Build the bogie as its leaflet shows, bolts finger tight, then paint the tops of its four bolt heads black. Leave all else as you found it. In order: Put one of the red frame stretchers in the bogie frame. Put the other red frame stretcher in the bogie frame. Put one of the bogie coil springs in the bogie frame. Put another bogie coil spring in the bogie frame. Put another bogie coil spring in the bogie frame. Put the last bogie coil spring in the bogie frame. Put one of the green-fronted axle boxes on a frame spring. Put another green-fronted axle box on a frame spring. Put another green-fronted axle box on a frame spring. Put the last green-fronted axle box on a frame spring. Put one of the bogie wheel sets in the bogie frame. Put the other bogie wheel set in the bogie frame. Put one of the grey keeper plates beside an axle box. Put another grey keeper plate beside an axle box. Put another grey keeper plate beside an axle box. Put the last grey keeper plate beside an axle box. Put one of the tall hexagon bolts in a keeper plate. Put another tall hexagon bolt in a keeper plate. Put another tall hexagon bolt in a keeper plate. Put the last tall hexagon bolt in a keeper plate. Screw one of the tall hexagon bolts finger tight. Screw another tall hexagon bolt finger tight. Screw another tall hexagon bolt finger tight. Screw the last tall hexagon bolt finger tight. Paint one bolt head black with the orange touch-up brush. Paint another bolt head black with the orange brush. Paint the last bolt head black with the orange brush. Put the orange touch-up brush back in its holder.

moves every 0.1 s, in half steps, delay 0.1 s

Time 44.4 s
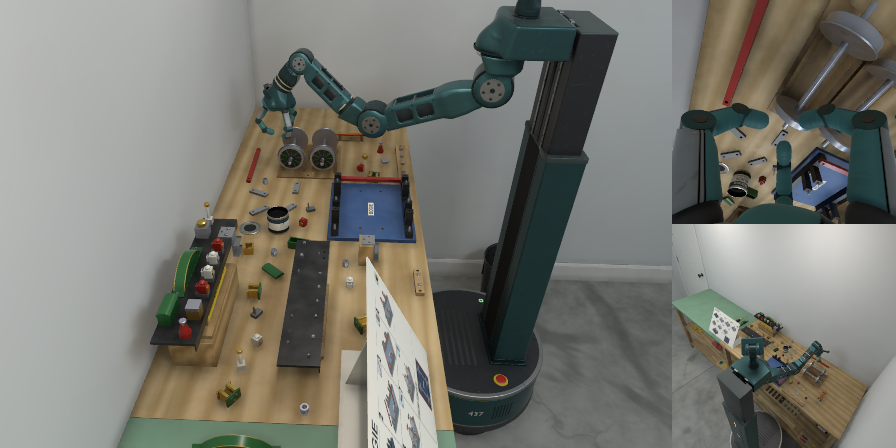C536 R461685625500600500600500496038t500472636i523514636m477513636e531664609

hold
hold
hold
hold
hold
E498500
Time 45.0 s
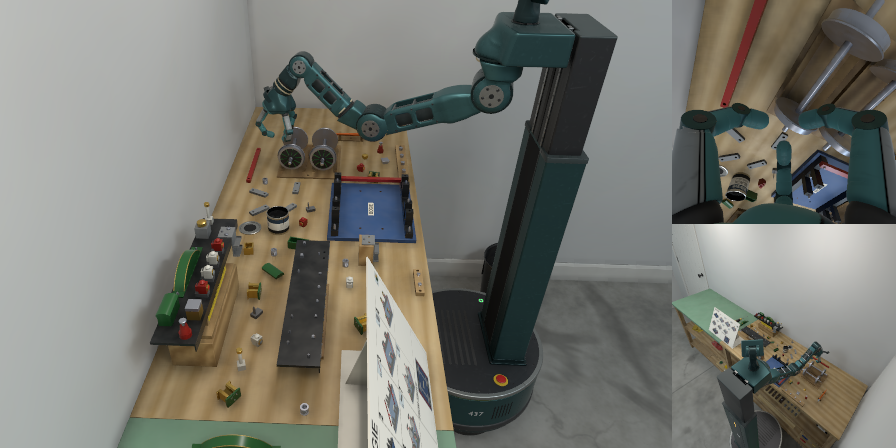C536 R461687625500600500600500495038t500472636i523514636m477513636e530666609

E482500
E453499
E417498
E387497
E371497
E373497
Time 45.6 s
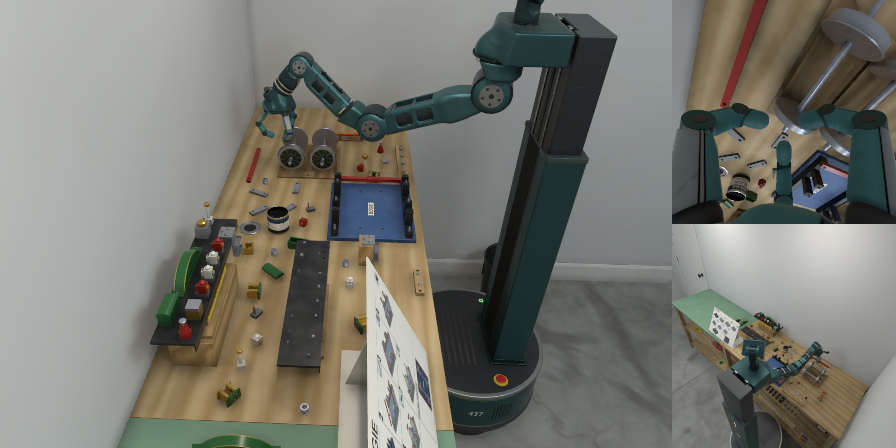C536 R461687625500600500600500495038t500472636i523514636m477513636e530666609

E392498
E426498
hold
hold
hold
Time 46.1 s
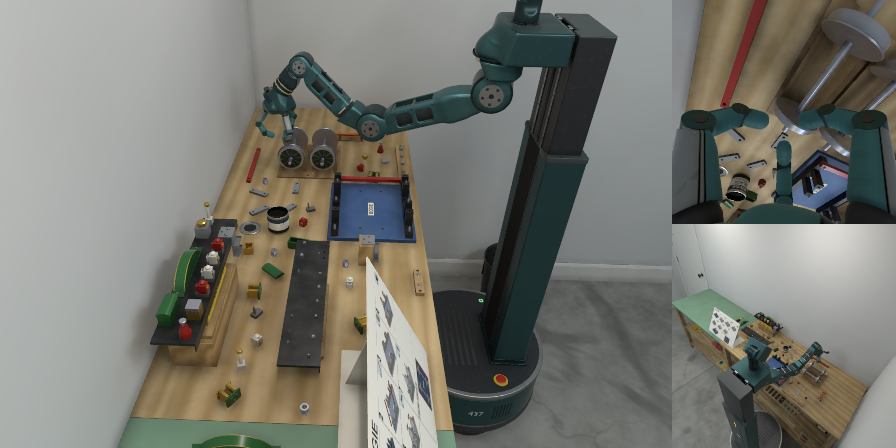C536 R461687625500600500600500495038t500472636i523514636m477513636e530666609

hold
hold
hold
R484500504502500504500
R466500508502500508500
R440500516502500512500
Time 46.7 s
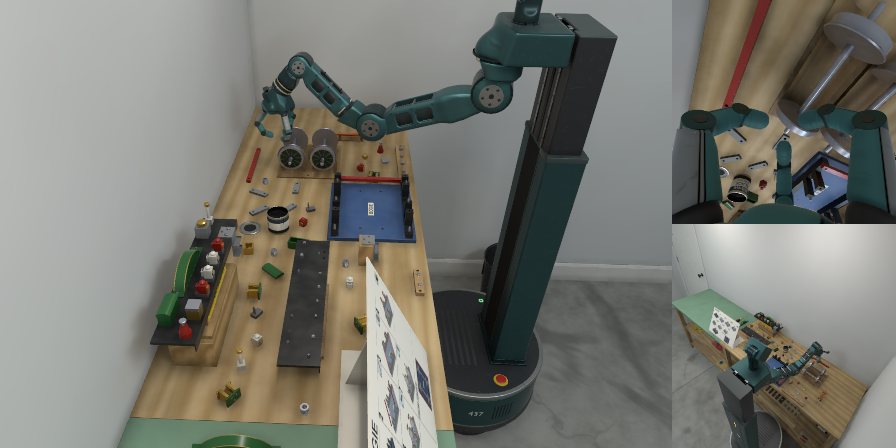C536 R457687626498600501600502495038t500472636i523514636m477513636e530665609

R422504522504500516500
R414514524506500520500
R420526520504500520500
R446536514502500514500
R472536508502500508500
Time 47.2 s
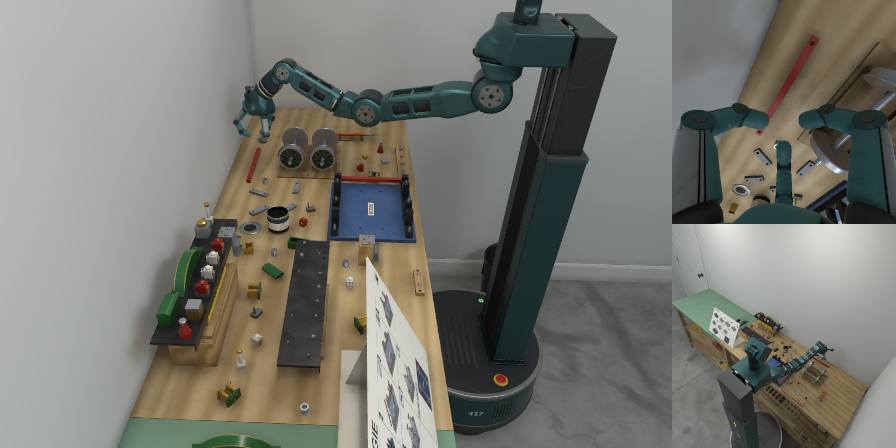C536 R440690631486599503599515496038t500472636i523514636m477513636e527656610

R490526504
hold
hold
hold
R500520498
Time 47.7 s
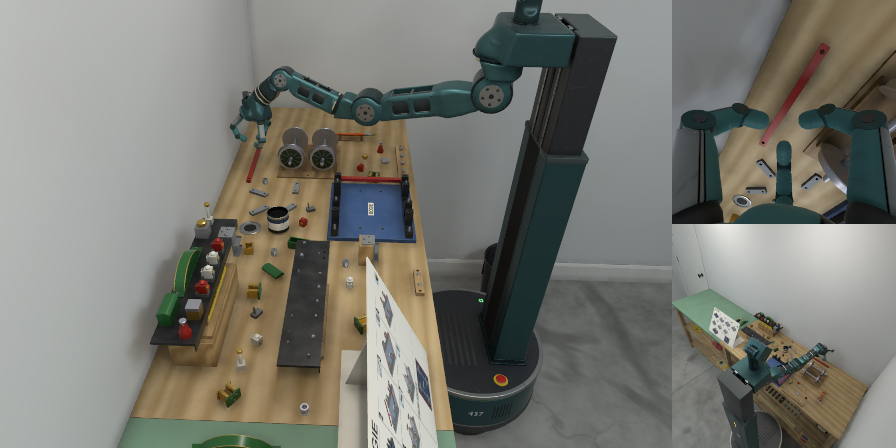C536 R437694632483599504598517496038t500472636i523514636m477513636e526655610

R500538498
R500552498
R498548498
R500550498
R500550498
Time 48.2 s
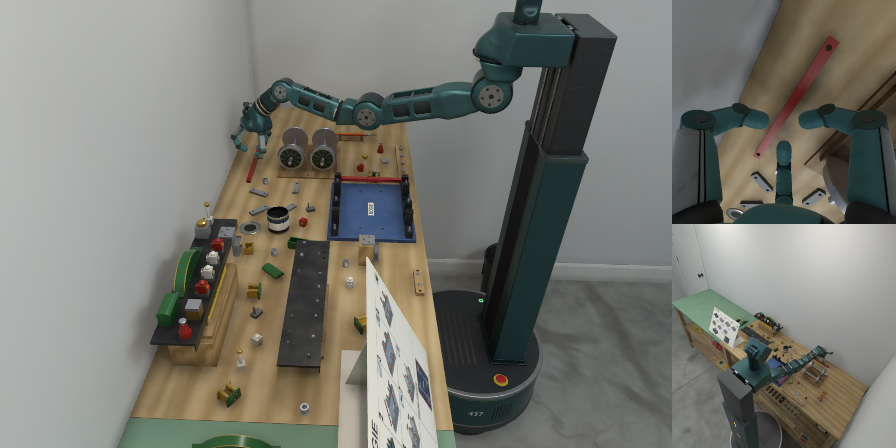C536 R437704631483599504599517496038t500472636i523514636m477513636e527658610

R500546500
R500540500
R500530500
R500518500
R500506500
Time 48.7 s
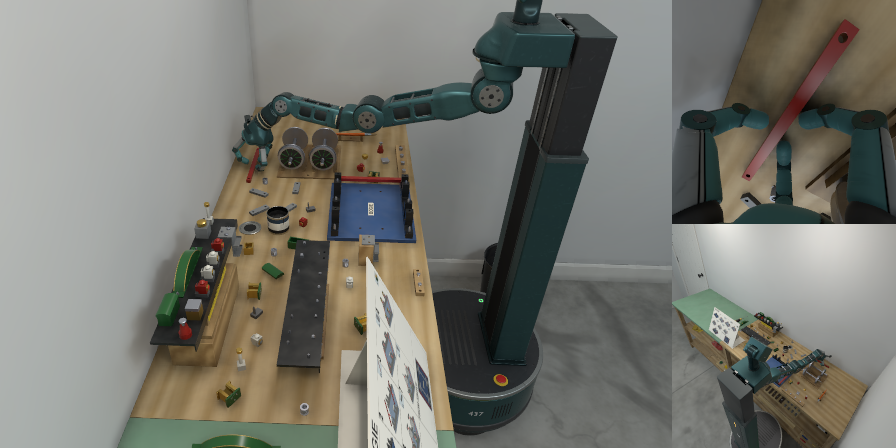C536 R437715631483599504598517496037t500472636i523514636m477513636e528660610

R500504500
Rm499501501
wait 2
R500504502m498501502
R500506500t500503500i498499500m501499501
Rt500505500i496497500m503498501
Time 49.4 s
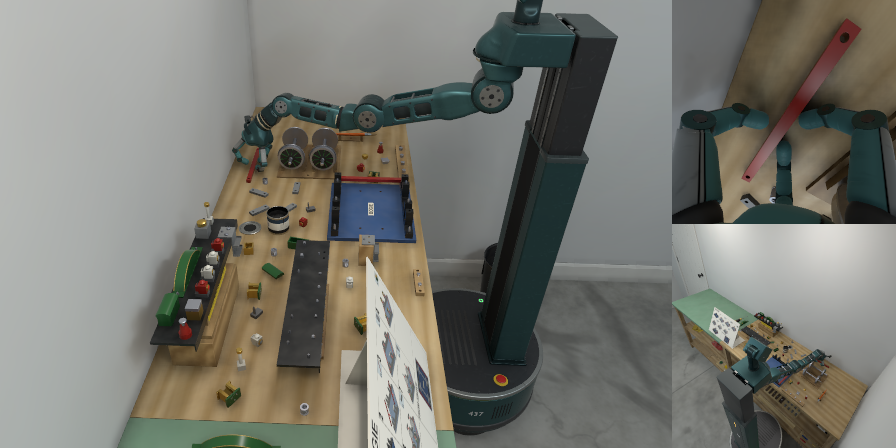C536 R437715631483598504598517496037t500473636i523513636m477513636e528659610

hold
Rt500504500i496497500m503498501
Rt500503500i496497500m503498501
Rt500503500i496497500m503498501
Rt500503500i496497500m503498501
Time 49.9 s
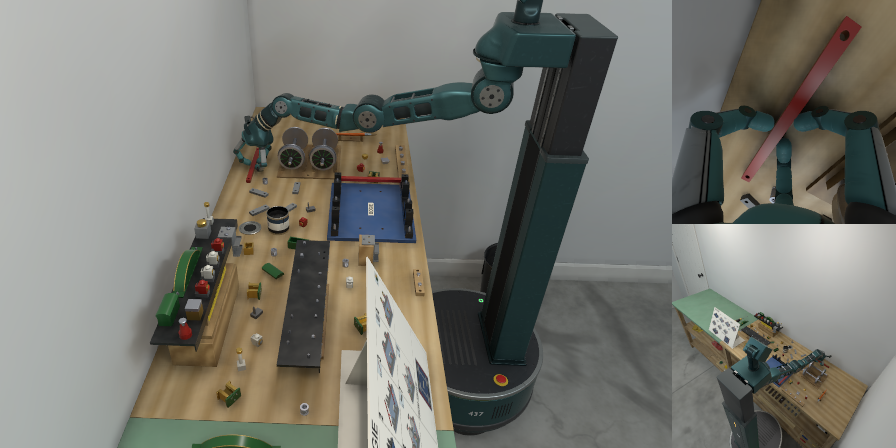C536 R437715631483599504598517496024t500479636i517510637m482510635e528660610

Rt500504500i495497500m503498501
Rt500499500i500500499m503498501
Ri501500500m504498501
Rm504498500
Rm504498500
Rm504498501
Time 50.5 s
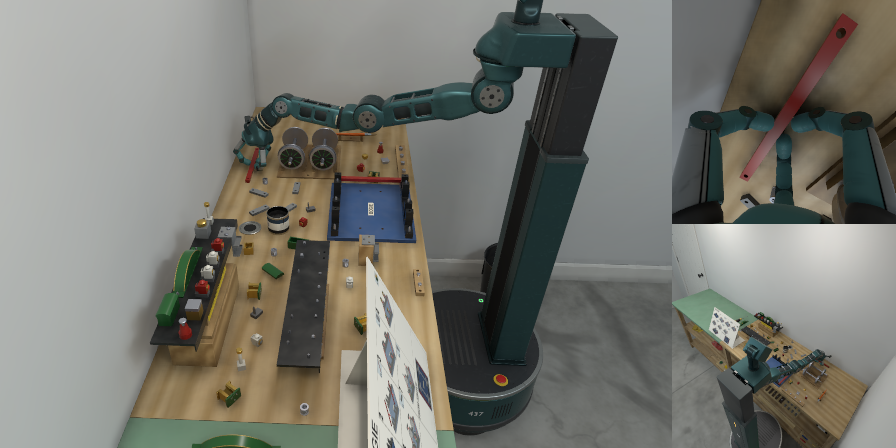C536 R437715631483598504598517496020t500478637i516509637m487507636e528660610

Rm504498501
Rm504498500
Rm505497500
hold
Rm505497500
Rm505497499
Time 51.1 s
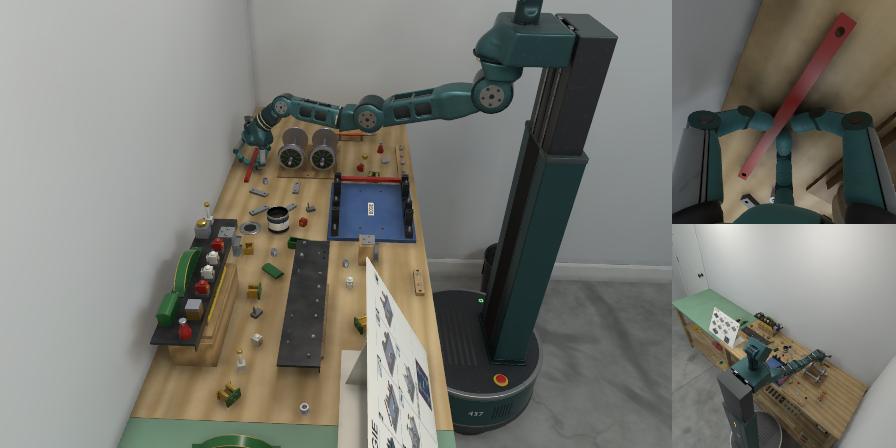C536 R437715631483598504598517496017t500477637i516509637m492505637e528660610

R500506502t500506497i496497497m504498496
Ri495497497m504498496
hold
hold
Rt500507497i498499499m505497496
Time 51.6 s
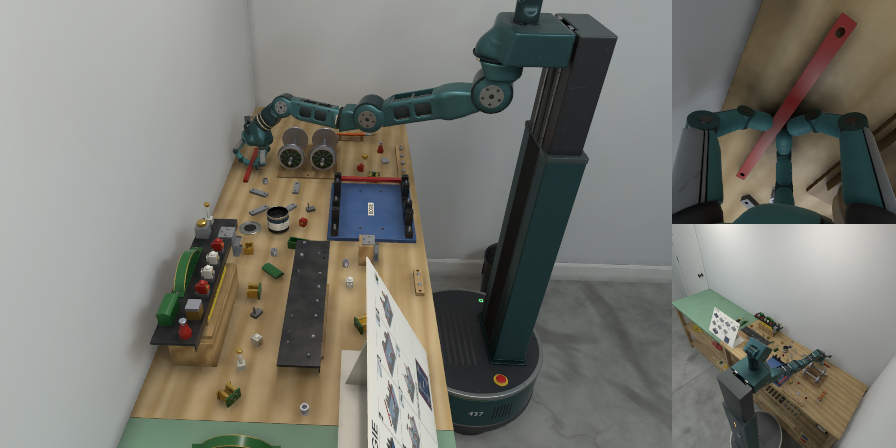C536 R437715631483598504598517496013t500477637i511507634m493504636e528659610

R502504502500500500500
Rt500508497i498499499m506496495
Rt500508496i498499498m507496494
hold
R500496500
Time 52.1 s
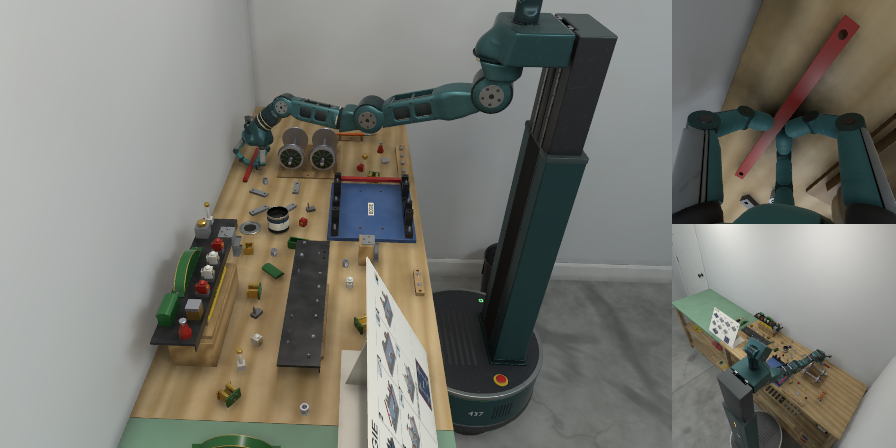C536 R437715631483598504598517496011t500477637i509505632m492504636e528660610

R500490500
R500482500
R500480500t500508496i498499499m509495493
R500482500
Rt500509494i497498498m509495492
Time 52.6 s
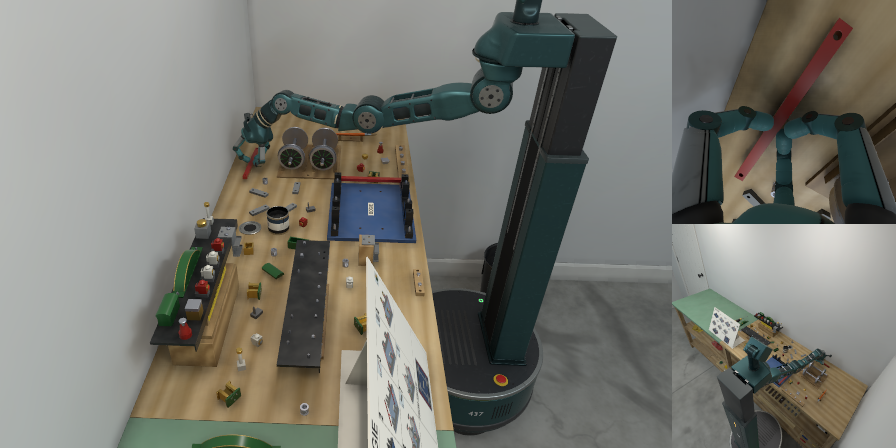C536 R437712631483599504598517496009t500478637i508505632m494504636e528660610

hold
hold
hold
R500490500e500496500
R500478500e500484500
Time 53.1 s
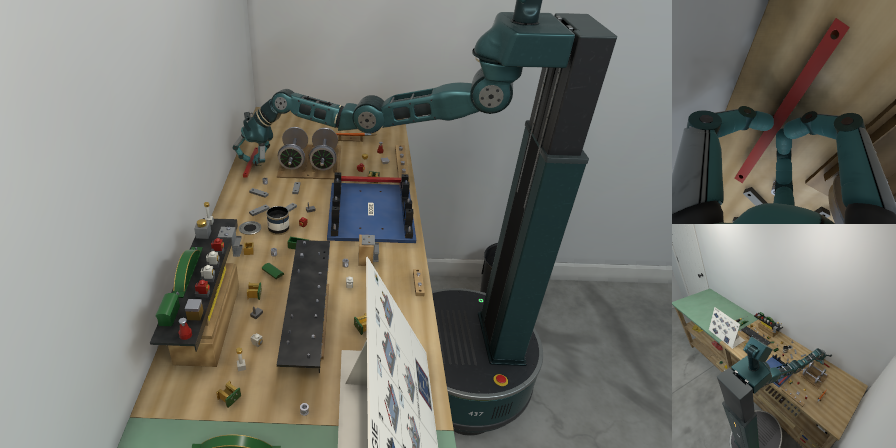C536 R437712631483598504598517496009t500478637i508505632m494504636e528660610

R500464500e500472500
R502452500e500464500
R502450498e502462500
R502454500e500460500
R500458500e500460500
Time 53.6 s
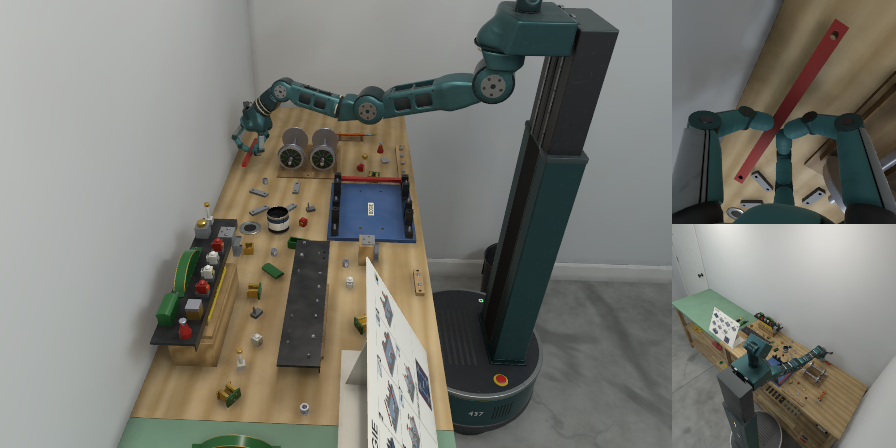C536 R437701631483598504598517496009t500478637i508505632m494504636e528651610

R500460500e500462500
R500462500e500462500
R500462500e502462500
R500462500e500462500
R500462500e500464500
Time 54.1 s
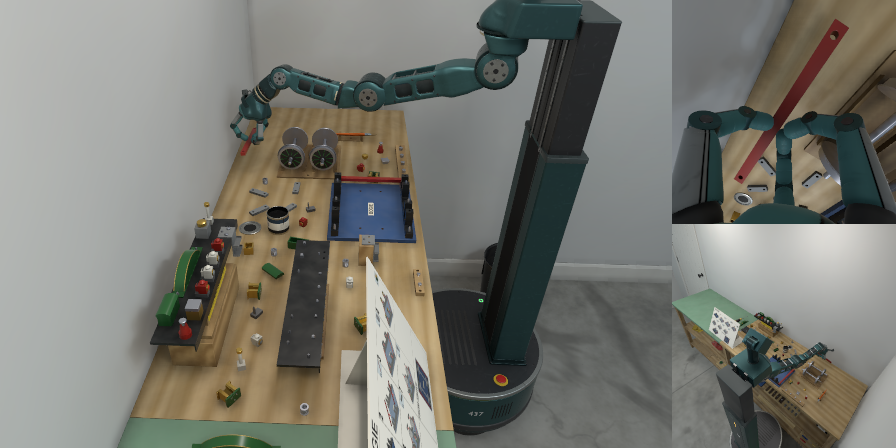C536 R437691631483598504598517496009t500478637i508505632m494504636e528641610

R502462498e502466500
R502456498e502462500
R500456500e500458500
R500460500e500460500
R500464500e500462500
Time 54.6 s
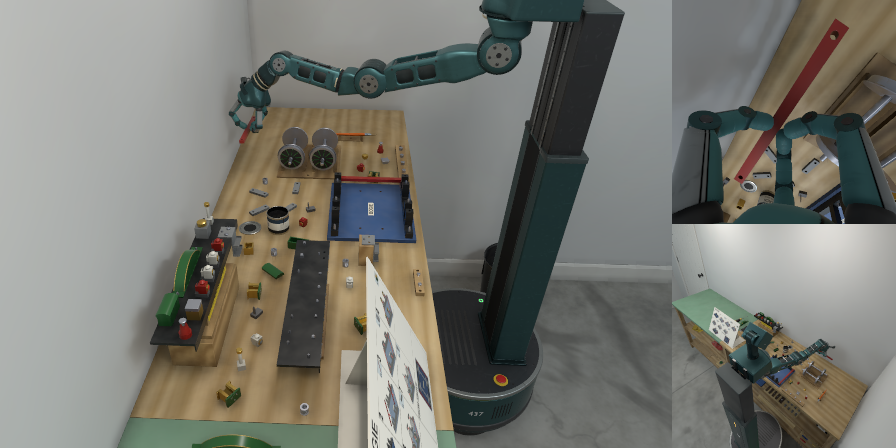C536 R437682631483598504598517496009t500478637i508505632m494504636e528633610

R500462500e502464500
R500464500e502464500
R502472500e502466500
R502484500e502476500
hold
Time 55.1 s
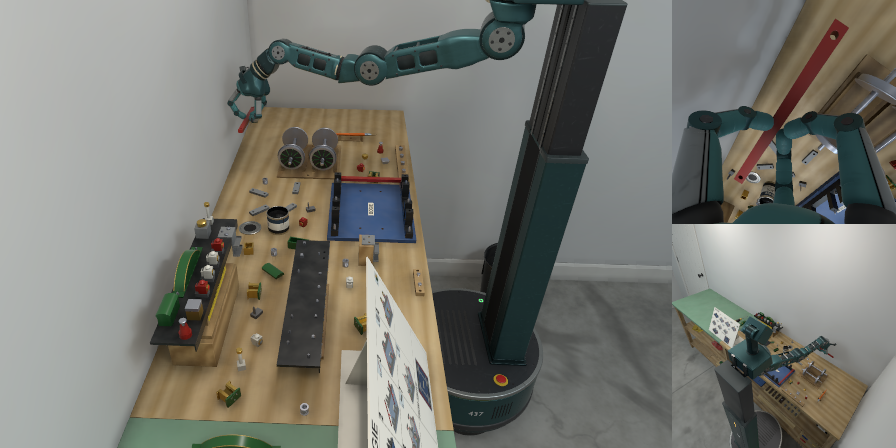C536 R437674631483598504598517496009t500478637i508505632m494504636e528624610

hold
hold
hold
R514498484502494500500
R532502464502488498500
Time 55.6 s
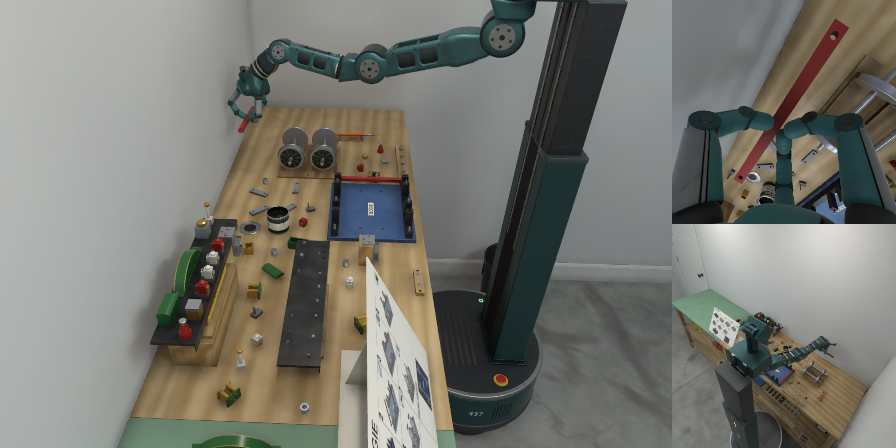C536 R437674631483598504598517496009t500478637i508505632m494504636e528623610

R556510440502480496500
R570508426504474496500
R582512414504468494500
R586512408504466494500
R588512408504464494500
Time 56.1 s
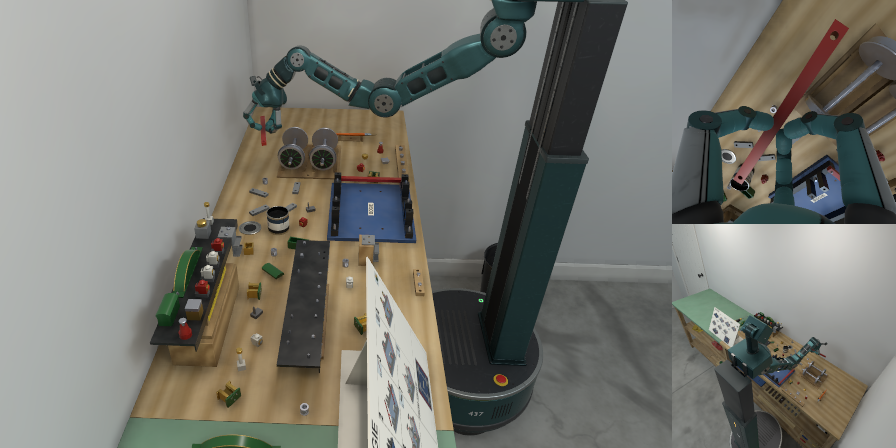C536 R453677614485599504597514518009t500478637i508505632m494504635e538644603

R586512408504464494500
R584514408504462492500
R586514406504460492500
R586514406504460492500
R588514406504458492500
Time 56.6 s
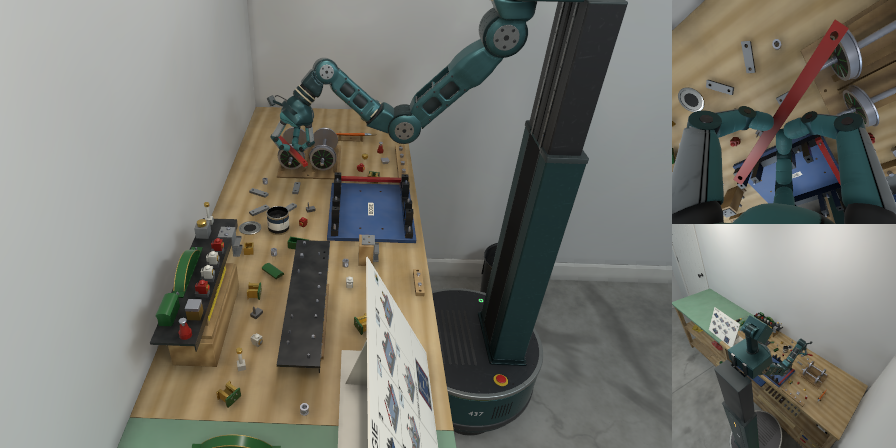C536 R477681588489599504585507552009t500478637i508505632m494504635e553662591

R586514406502456492500
R586512408502454492500
R586512408502454492500
R586514408502452492500
R586514406502450492500
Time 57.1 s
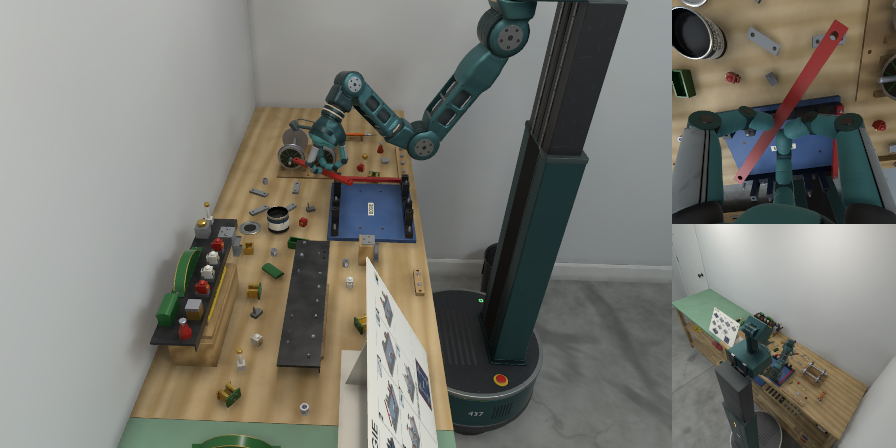C536 R499684565493600504559501581009t500478637i508505632m494504635e564669583

R586514406502448494500
R584514408502446494500
R584518408500446492500
R578534414500450492500
R572556424500454494500
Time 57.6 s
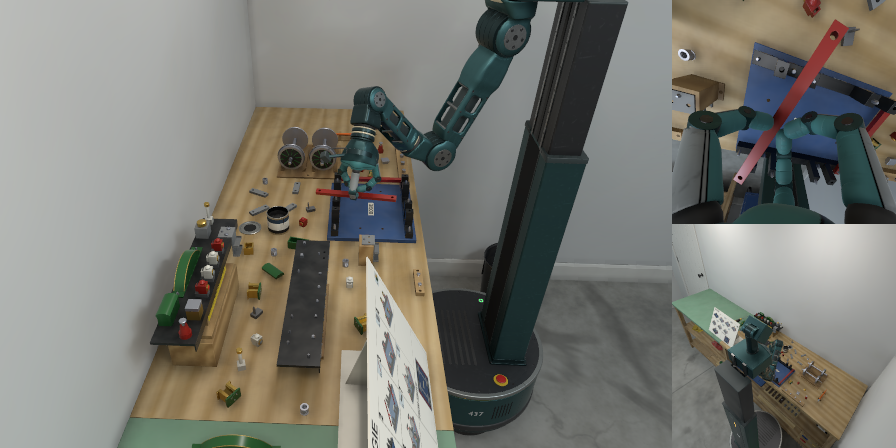C536 R520690542497600503517497598009t500478637i508505632m494504635e573673575

R548564450500468496500
R524560476498484498500
R504538496498496498500
R500516500
hold
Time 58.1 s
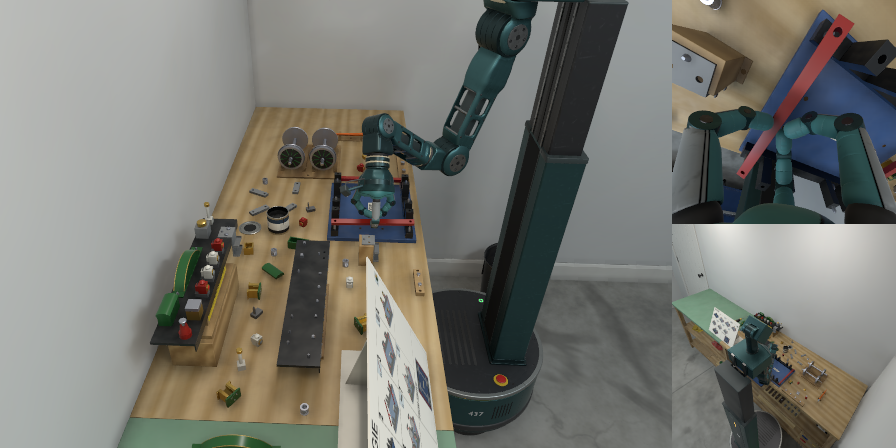C536 R526702535498600503502497600009t500478637i508505632m494503635e580676575

hold
R500500500484500502500
R498502502470502504500
R498506504462502504500
R498504504466502504500
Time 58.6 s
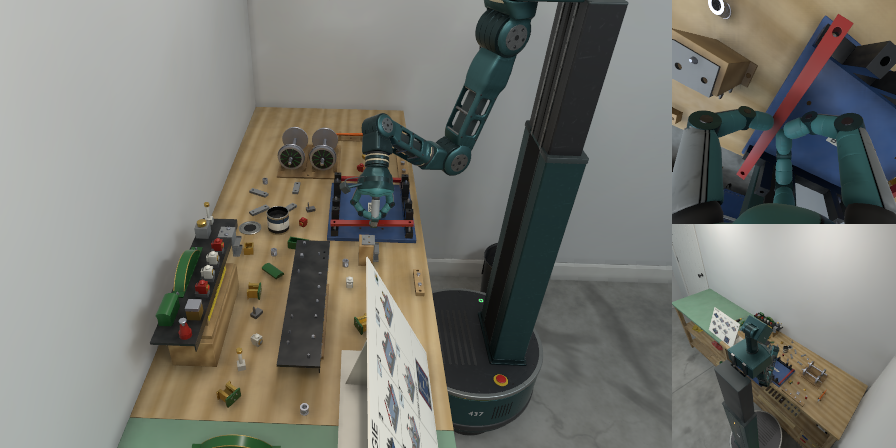C536 R526702534496599486503514599009t500478637i508505632m494503635e584677580

R500502502478502504500
hold
R500500498498500500500
hold
hold
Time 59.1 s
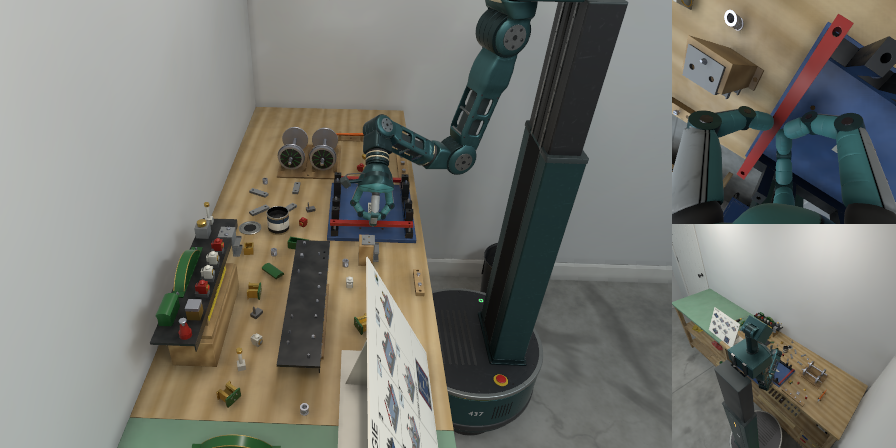C536 R526703534494597477503524597009t500478637i508505632m494503635e587678582

R500504502
R500512502
R500518502
R502522502
R502524504
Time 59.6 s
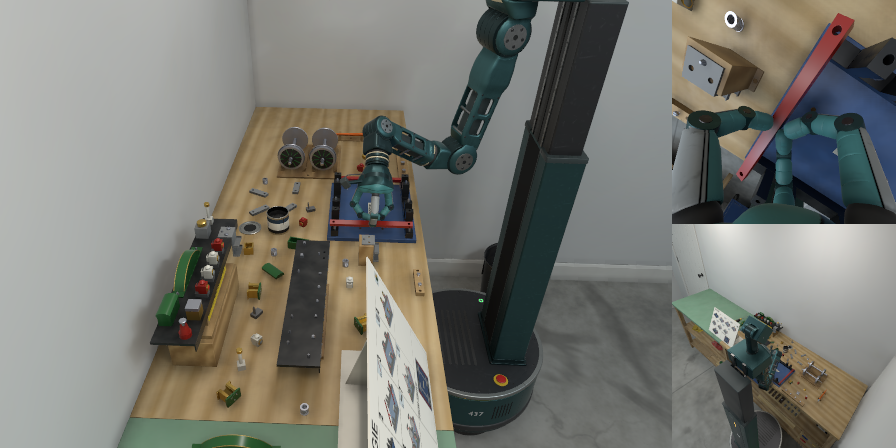C536 R526704534494597475503525597008t500477637i508505631m496503632e588678582

R502526504
hold
Rt500509497i500500502m503498501
Rt500508497i501501502m502499501
hold
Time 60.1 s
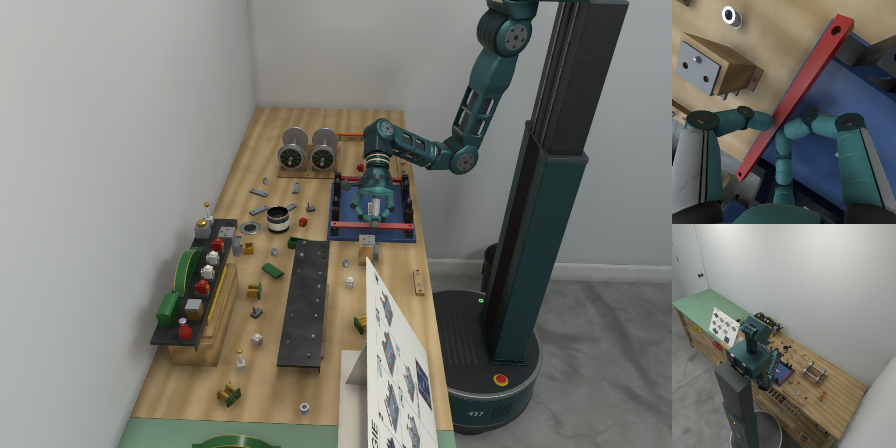C536 R526705534494597475503525597009t500477637i509505631m496502632e588678582

R498514506t500509496i499500501m503498499
R496502506
R496490508t500510495i498499499m505497498
R494490508
R496492506t500510494i496498498m506497496
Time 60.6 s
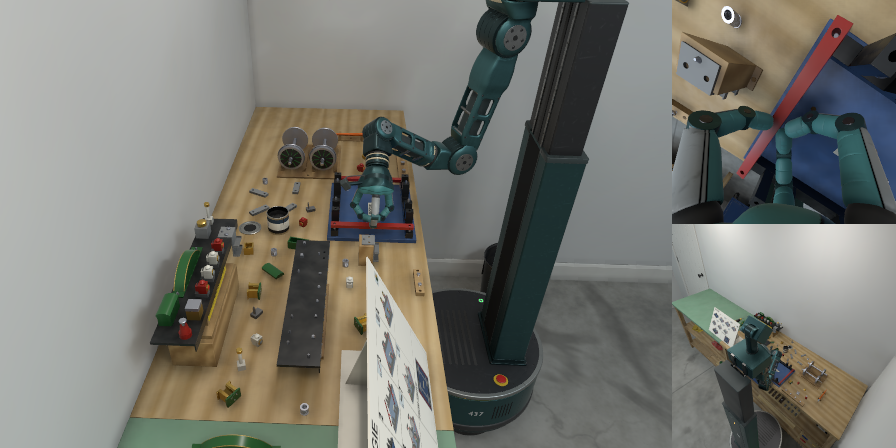C536 R526704534495597476503524597009t500478638i509505632m496503634e588678582

Rt500513493i494497497m509495494
R500500502t500507497i493496497
Rm508495495
Rt500501504i499499503m499501503
Ri499499503
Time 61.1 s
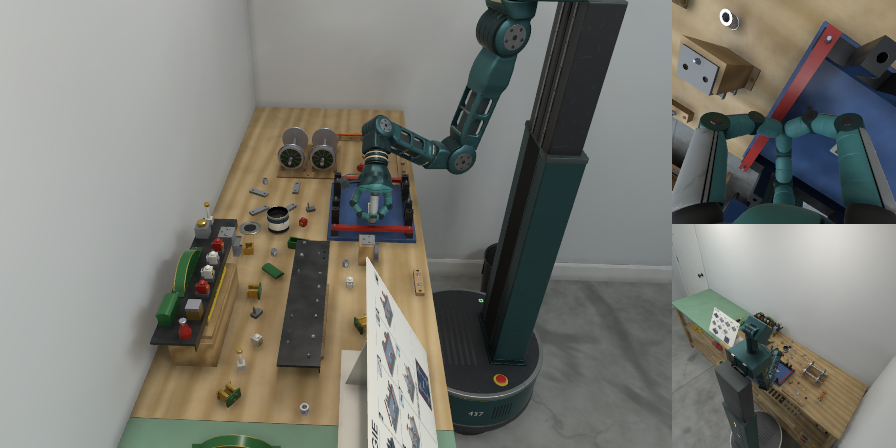C536 R525704535494597477503524597000t500488633i509505634m497501634e587678582

Rt500502503i498499502
R502500500t500504501i496498501
R502498500502500498500t500505500i495497500
R504496498504500496500t500506499i495497499
R502496498504500496500t500503498i496498497m504498497
Rt500503497i495497496m505497496
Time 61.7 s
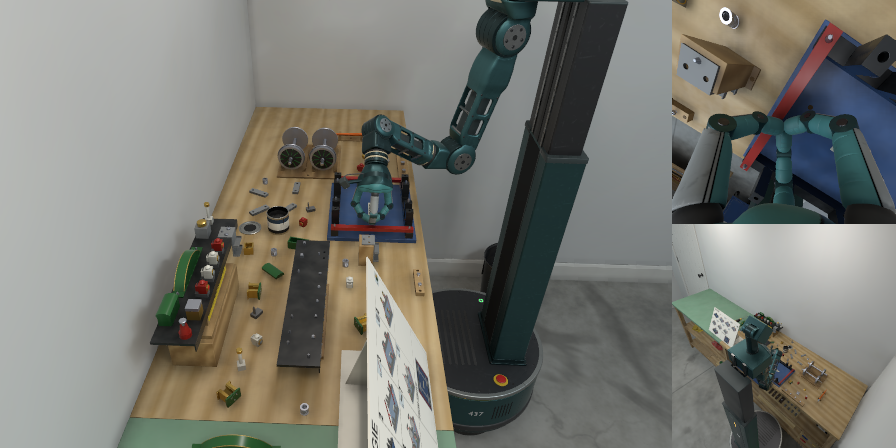C536 R526703535496598478504522597000t500491638i507504639m494503638e586678582

hold
R500494500
R500466500
R500434500i496498497
R500416500m504498497
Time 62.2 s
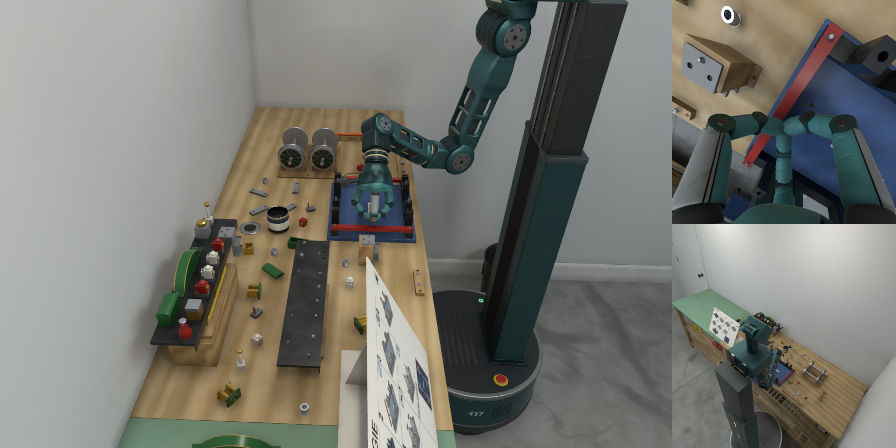C536 R526699535496598479504522598000t500491637i507504638m494503638e583677581

R500420500
R500448500
hold
hold
hold
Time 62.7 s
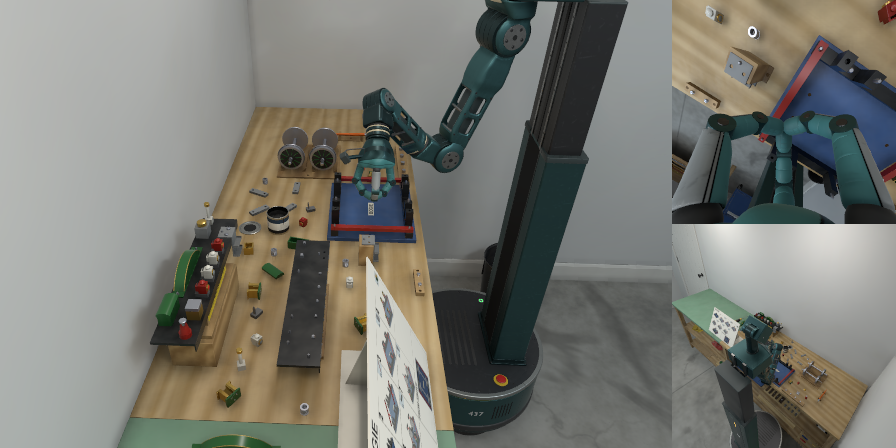C536 R526686535496598479504521598000t500491637i507504638m494503638e577675579

Rt500500501i499500500m501500500
Rt500484512i514508511m486508512
Rt500459519i540523518m460523519
Rt500444515i555532514m445532515
Rt500452505i544526505m453527504
Rt500467497i528516497m470517496
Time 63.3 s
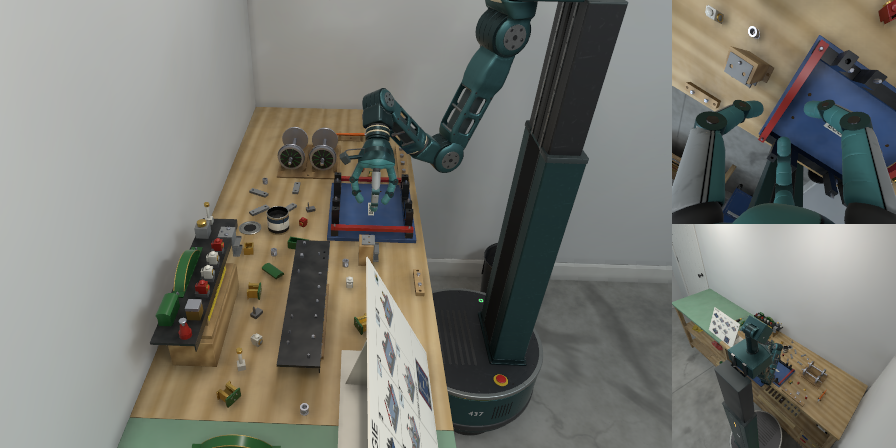C536 R526686535497598479504521598098t500443657i551529657m451528658e577675579

Rt500481496i516509496m483510495
hold
Rt500495499
hold
Rt500498499
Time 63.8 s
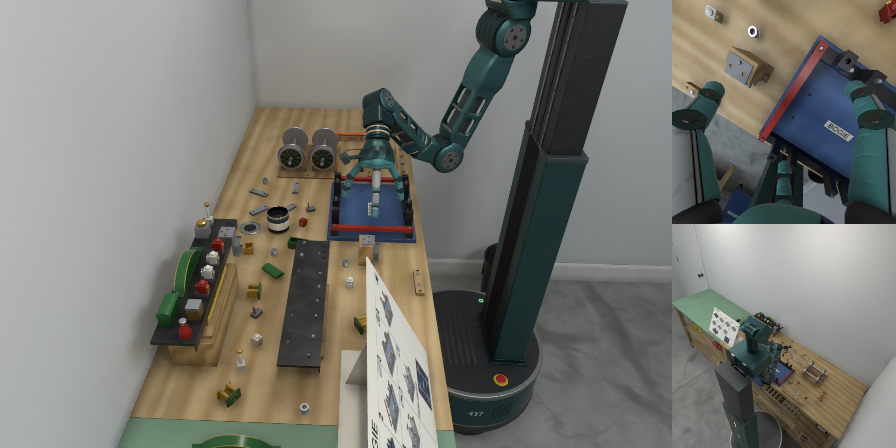C536 R526686535497598479504521598148t500416653i573542653m427542652e577675579

hold
Rt500508500i495497500m505497500
Rt500513500i490494499m510494500
Rt500512500i491495499m511494500
Rt500508500i491495500m510494500
